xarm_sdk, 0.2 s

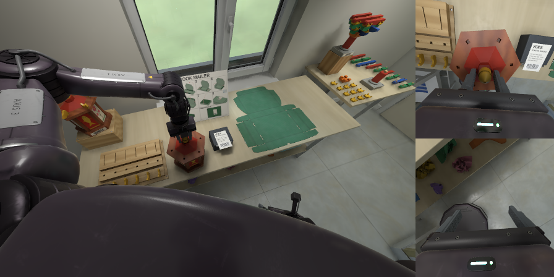R 230 -260 88, 34 0 -94, 0 -100 0, 110. L 427 194 214, 0 0 -100, 52 -85 0, 40. Base. Camera 120 16 771, 51 11 -85, 22 -98 0
right.set_servo_cartesian([230.1, -259.7, 87.9, -179.8, -19.9, -0.3])
right.set_gripper_position(850)
left.set_servo_cartesian([426.7, 194.0, 213.6, -180.0, 0.1, 31.6])
left.set_gripper_position(309)
base.move(0.0, 0.0, 0.0)

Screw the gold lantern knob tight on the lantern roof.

right.set_servo_cartesian([229.8, -260.1, 87.9, -179.8, -19.9, -0.3])
left.set_servo_cartesian([426.6, 194.1, 214.1, -179.9, 0.2, 58.1])
base.move(-0.2, -0.1, 0.0)
